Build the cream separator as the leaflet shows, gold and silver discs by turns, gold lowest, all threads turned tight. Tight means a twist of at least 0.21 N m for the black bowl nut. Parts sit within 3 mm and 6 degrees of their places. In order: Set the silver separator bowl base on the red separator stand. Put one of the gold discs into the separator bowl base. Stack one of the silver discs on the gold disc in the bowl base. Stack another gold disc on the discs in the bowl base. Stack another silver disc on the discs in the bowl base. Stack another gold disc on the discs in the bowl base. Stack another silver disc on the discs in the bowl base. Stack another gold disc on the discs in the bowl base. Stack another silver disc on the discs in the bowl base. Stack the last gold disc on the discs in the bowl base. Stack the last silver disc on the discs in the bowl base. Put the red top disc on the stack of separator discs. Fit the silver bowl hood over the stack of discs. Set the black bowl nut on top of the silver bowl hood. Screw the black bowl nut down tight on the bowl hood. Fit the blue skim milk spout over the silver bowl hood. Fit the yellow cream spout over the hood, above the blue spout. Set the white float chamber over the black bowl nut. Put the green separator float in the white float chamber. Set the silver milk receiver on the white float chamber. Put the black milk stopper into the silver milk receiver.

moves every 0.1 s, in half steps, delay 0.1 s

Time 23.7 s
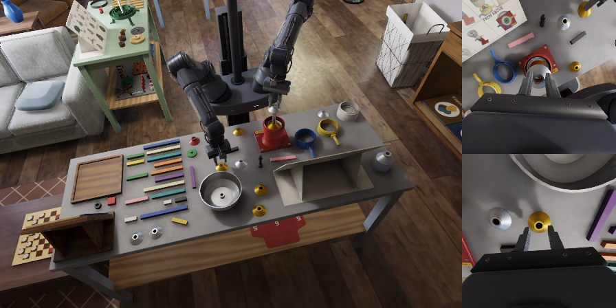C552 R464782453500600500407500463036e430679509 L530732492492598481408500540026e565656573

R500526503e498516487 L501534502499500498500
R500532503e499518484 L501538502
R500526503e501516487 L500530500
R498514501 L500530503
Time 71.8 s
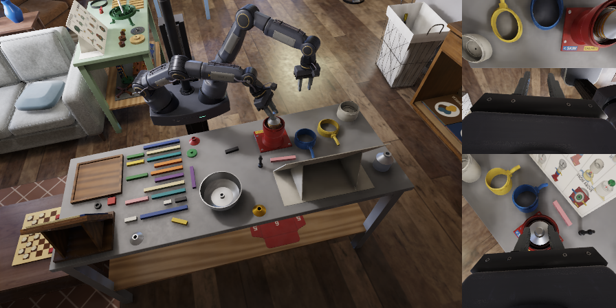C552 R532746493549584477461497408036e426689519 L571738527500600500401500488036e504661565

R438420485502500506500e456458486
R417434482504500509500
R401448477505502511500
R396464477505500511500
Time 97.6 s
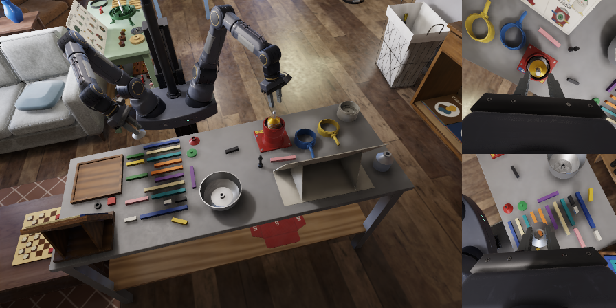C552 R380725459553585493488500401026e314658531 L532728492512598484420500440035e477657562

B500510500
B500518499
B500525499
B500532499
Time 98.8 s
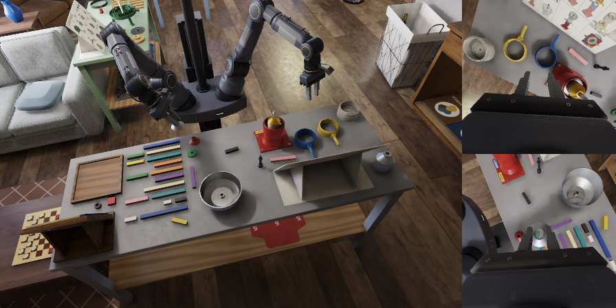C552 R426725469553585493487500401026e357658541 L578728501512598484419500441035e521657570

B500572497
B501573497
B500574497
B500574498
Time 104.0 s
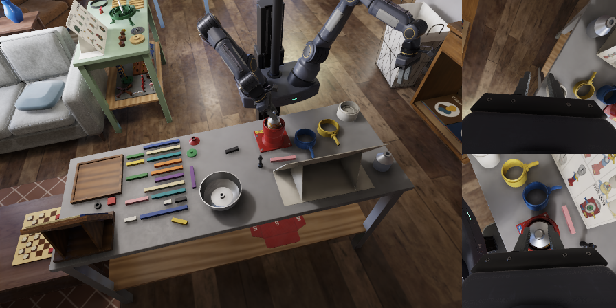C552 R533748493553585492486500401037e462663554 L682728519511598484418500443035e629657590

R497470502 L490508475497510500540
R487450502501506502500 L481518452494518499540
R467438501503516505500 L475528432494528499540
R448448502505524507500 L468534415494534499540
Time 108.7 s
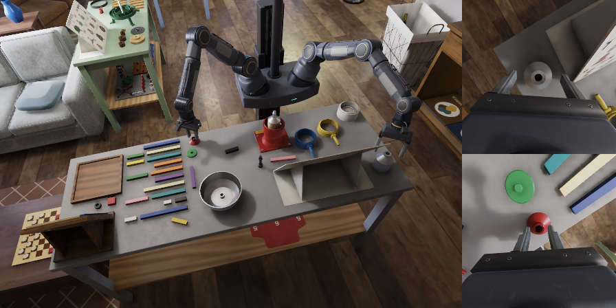C552 R425786499500600500408500539037e447674552 L654771445485593466408500539092e639697537

L502546503
R500498503 L502524503499502498500
hold
hold
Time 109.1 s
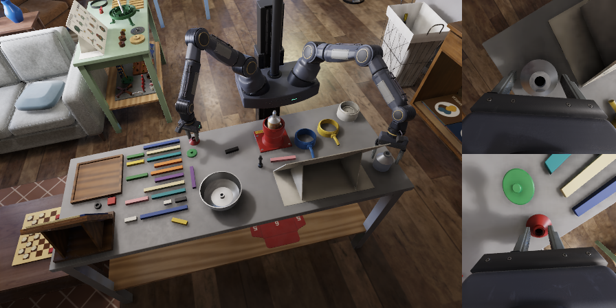C552 R425788499500600500408500539037e447675551 L655783445485593466408500540092e640701535

R501498502500500500464 L500498503500500500460
L500498503500498500460
L501498502500498500460
hold
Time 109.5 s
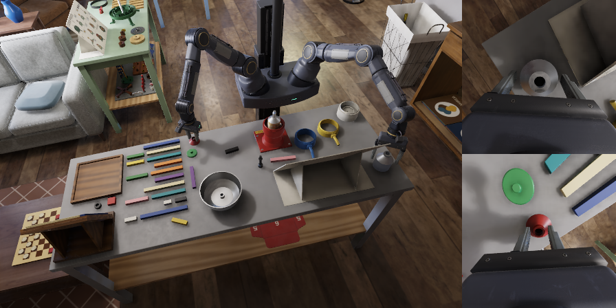C552 R425788499500600500408500539030e447675551 L655783445486593466408500539087e640701535

L500500503498502501460
L500500503498502501490
R501496502 L500500503500500500490
R501480502 L500500500500500500490
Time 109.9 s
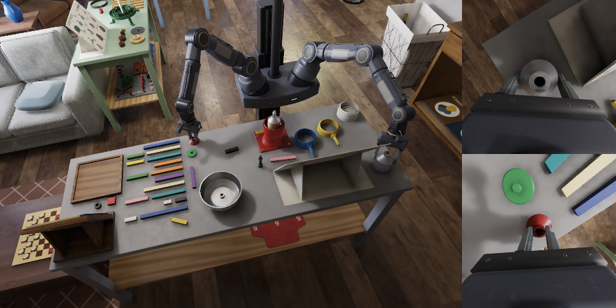C552 R425788499500600500408500539026e447675551 L655783445485593465408500540075e641701536

R506460501 L500500503500500500500
R522436500500496500500
R540422501500490500500 L501500502
R559422500500486500500
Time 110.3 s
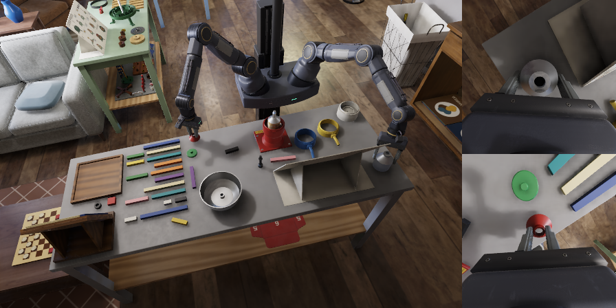C552 R428779499500600500407500538026e450671554 L655783445485593465408500540075e640701536

R575428499500484500500
R584434498502482499500
R588440497502480499500
R588442497500480500500
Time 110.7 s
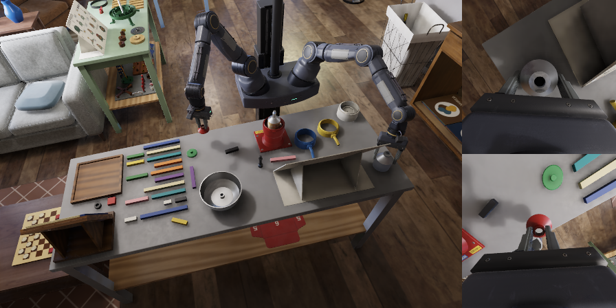C552 R444764498500600500403500526026e459662561 L655783445485593466408500540075e640701535

R589442499500480500500
R589442499499480498500
R588444497499480498500
R588444497500480500500
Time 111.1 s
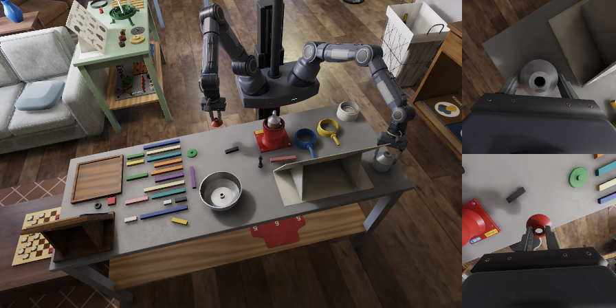C552 R463752497500600499401500511026e465658567 L655783445485593465408500540075e640701535

R588442497502480499500
R588442497502480499500
R591444498500480500500
R591448498500482500500
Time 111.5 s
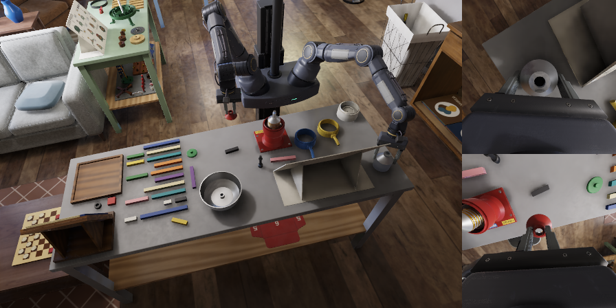C552 R481740496499600500400499497026e467657569 L655783445485593465408500540075e640701535

R595452497499480498500
R597460496499480498500e495510465
R600470496500480500500
R600480496502480499500
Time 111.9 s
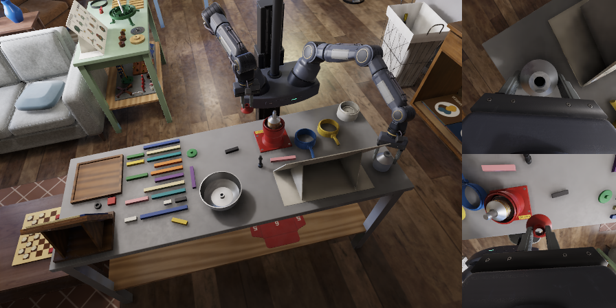C552 R502731495499600499402499482026e467657565 L655783445485593465408500540075e640702535

R603488497500480500500
R600498496499480498500
R591504498499482498500
R568512499499486498500
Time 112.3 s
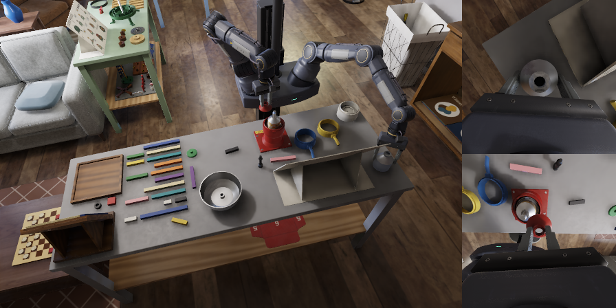C552 R523729494500600500405500468026e469661552 L655783445485593465408500540075e640701535

R543516502500492500500
R518512502
hold
hold
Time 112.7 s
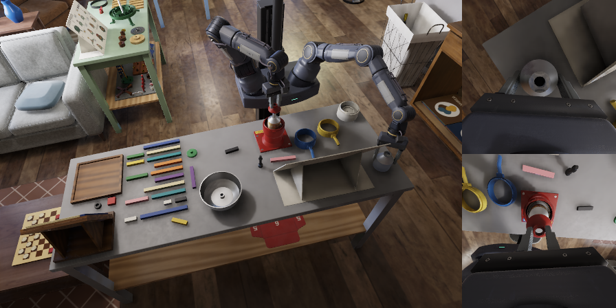C552 R531732493499600500407499463026e473663545 L655783445485593465408500540075e640701536

hold
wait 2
R500514500
R500530500
R498536501
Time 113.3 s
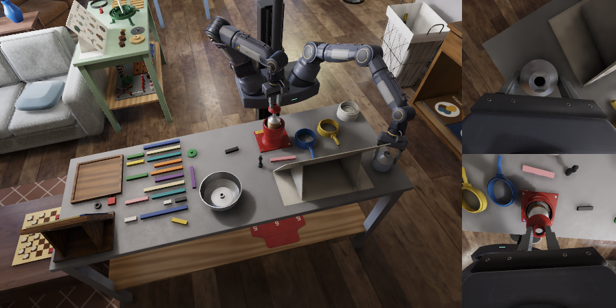C552 R531733493500600500407500463026e473663544 L655783445485593465408500540075e640701536

R500532503
R500526503499500498500
R500522503
R498520501
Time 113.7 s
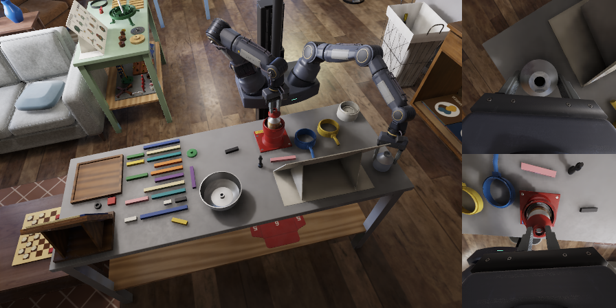C552 R531740493500600500407500463026e473664543 L655783445485593465408500540075e640701536

R498520501
R498520501
R500518503
R501518502
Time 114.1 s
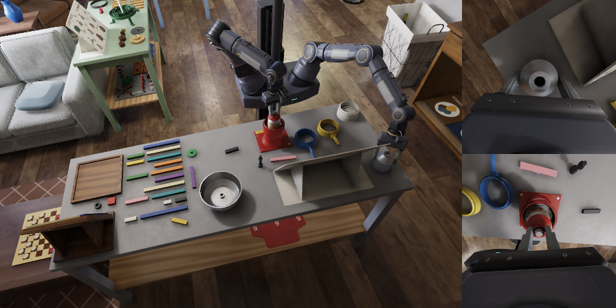C552 R531744493500600500407500463026e473665541 L655783445485593465408500540075e640701536

R500516503
R498510501
Re496508491
hold
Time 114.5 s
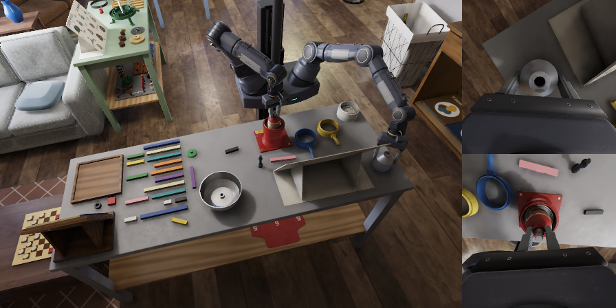C552 R531748493500600500407500463026e473665540 L655783445485593465408500540075e640701536

hold
R500500503500500500513
hold
hold
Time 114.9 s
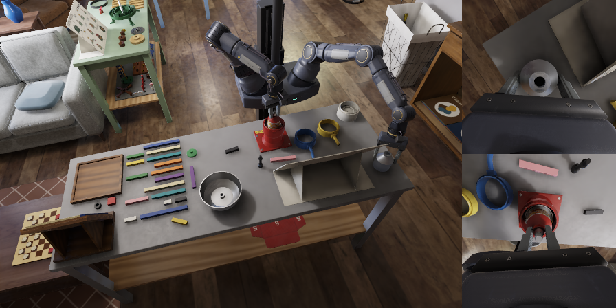C552 R531748493500600500407500463026e472666540 L655783445485593465408500540075e640701536

hold
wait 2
R500496500 L498496501
R498478501 L498480501
R496458501500500500503 L500460503500498500500
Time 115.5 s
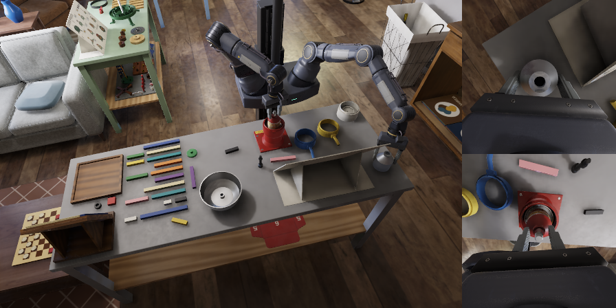C552 R531748493500600500407500463039e472666540 L655783445485593465408500540075e640701536

R479434495 L504430512500496500500
R458428485 L507414527500492500500
R437460476 L514410544498484501500
R423510471 L520418560500476500500
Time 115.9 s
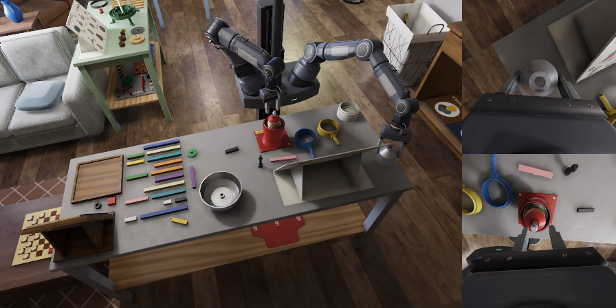C552 R527736491500600500407500463042e471663545 L656771447486593465407500537075e639694539

R424552468 L525430571500472500500
R432572472 L527438577500470500500
R438580475 L529444584500468500500
R444578478 L530444589500468500500
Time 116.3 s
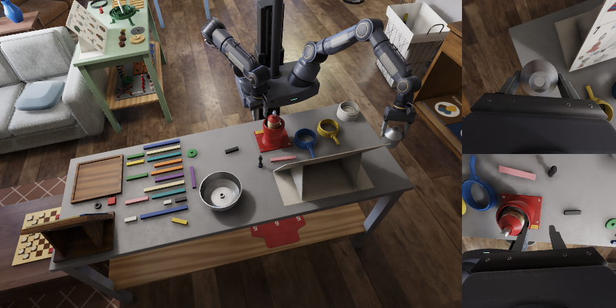C552 R512744485500600500407500463042e467665546 L661756461494593463402500518075e638678553

R457562484e481522477 L532446588500466500500
R470542489 L532448588501466502500
R487520495 L531448586500468500500
L532446588500468500500
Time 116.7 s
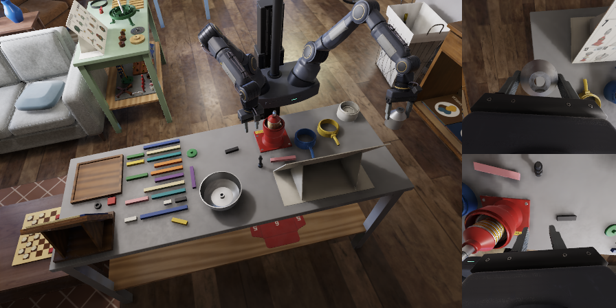C552 R503757481500600500407500463042e463669542 L668745479503593462400500493075e635666569

R500498503 L532446588500466500500
L531448586500466500500
L530448589502466499500
L529448587503468500500
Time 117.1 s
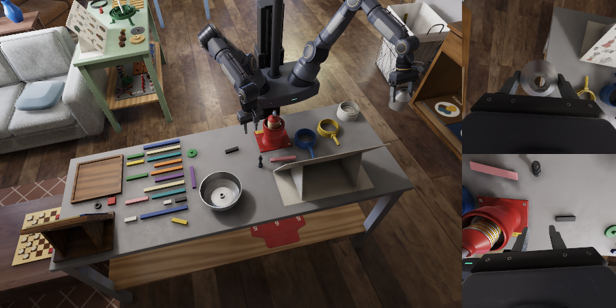C552 R502758481500600500407500463042e463669542 L675734498512592463405500469075e631658585

L528450583501470502500
L527454577500472500500
L522462563500476500500
L514474544500484500500
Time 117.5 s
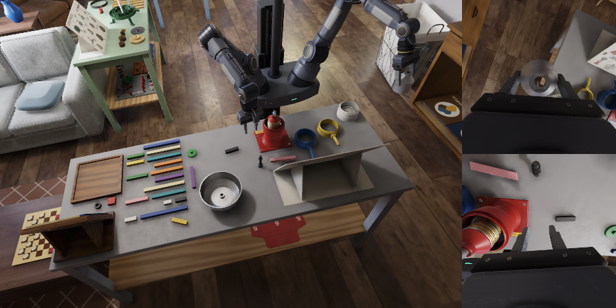C552 R502758481500600500407500463042e463669542 L681724515519593468414500448075e627656599

L508486521500492500500
hold
hold
hold
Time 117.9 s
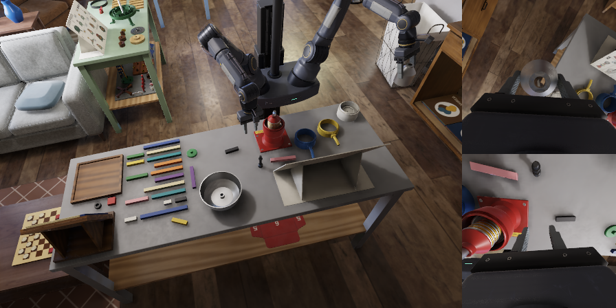C552 R502758481500600500407500463042e463669541 L683720520522593469419500442075e626655603

hold
hold
hold
L496498501
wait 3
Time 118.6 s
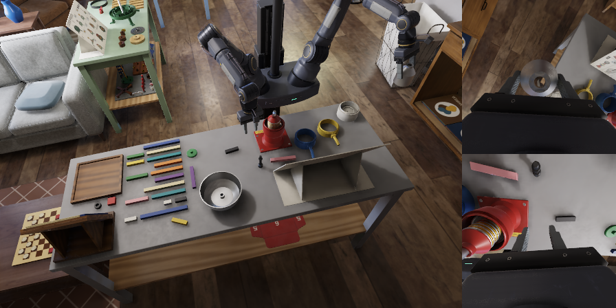C552 R502758481500600500407500463042e463669542 L683720520522593469419500442075e626655603

B500498500
B500493500
B500486500
B500479500
B500472501
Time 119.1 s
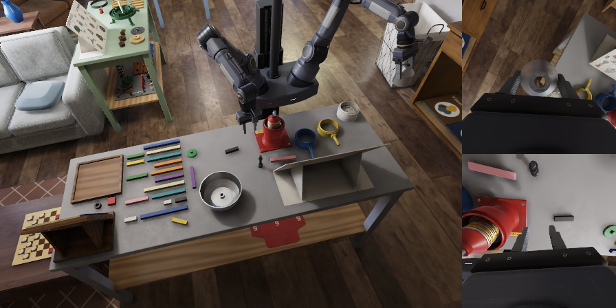C552 R500758480500600500407500463042e460669541 L681721520521593469419500442075e624655602

B500464501
L497496502 B500457501
B500452501
B500447501
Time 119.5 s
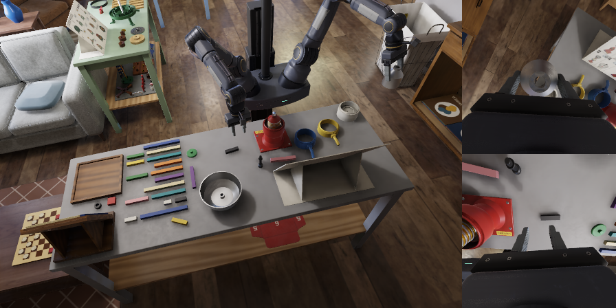C552 R485758477500600500407500463042e446669538 L666720517522593469419500442075e609655600

B500442501
B500437501
B500434501
B500430501
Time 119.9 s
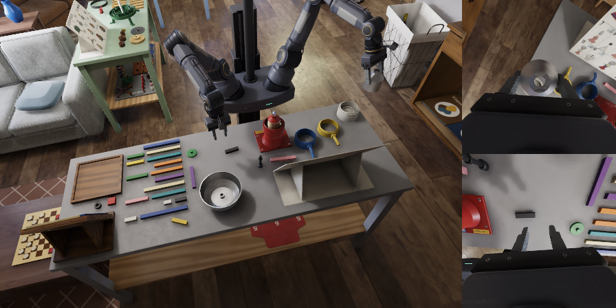C552 R462758473500600500407500463042e422669533 L643720513522593469419500441075e586655595

B500427501
B500427501
B500427501
B500425501
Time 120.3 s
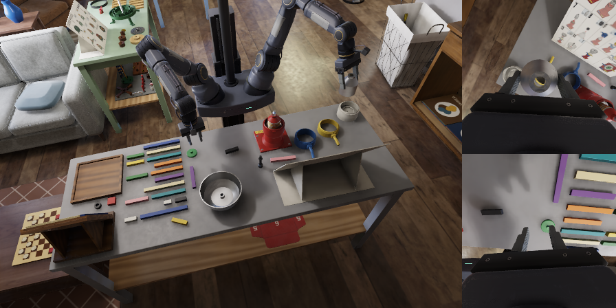C552 R432758467500600500407500463042e393669527 L613720508522593470419500441075e556655590

B500427501
B500428501
B500431501
B500434501
